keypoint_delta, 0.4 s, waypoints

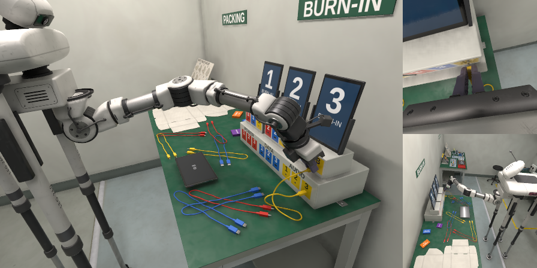R 287 408 538, 48 86 15, 29 0 -96, 9. Base. Camera 546, -4 45 89, 100 10 0

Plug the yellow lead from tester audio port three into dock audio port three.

R510500504503500492497500508 B500500500
